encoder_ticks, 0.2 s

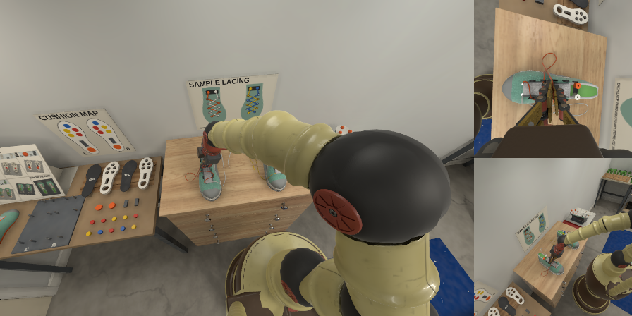R joints -25 -17 46 100 13 30 -83, 490 257 1080, 27 25 -93, 95 10 30, 2. Torso joints 252. Camera 43 189 1733, 57 -10 -82, -16 -99 1
1763,1854,2575,3191,2200,2391,1101,2,252

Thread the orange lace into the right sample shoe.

1766,1853,2576,3193,2203,2391,1096,0,252
